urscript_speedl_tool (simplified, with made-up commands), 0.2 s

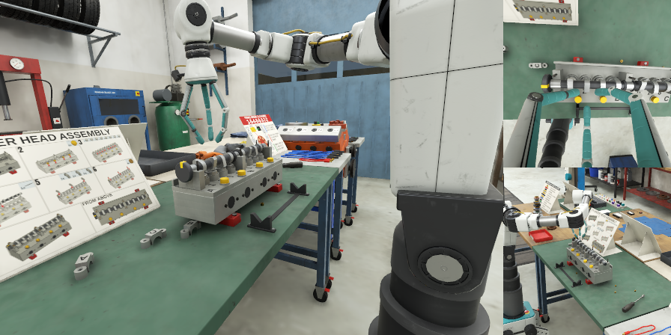R -118 72 674, 5 99 9, 83 -9 55, 36, tips 0 -24 200, 21 12 200, -21 12 200. Base. Camera 1083, -1 23 97, 100 4 0

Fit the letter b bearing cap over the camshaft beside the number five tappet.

speedl(in_tool([-0.104, -0.224, -0.018, -0.19, 0.08, -0.67]), a=5)
rq_move(203)
set_thumb([0.000, 0.000, 0.000])
set_index([0.000, 0.000, 0.000])
set_middle([0.000, 0.000, 0.000])
set_base([0.000, 0.000, 0.00])
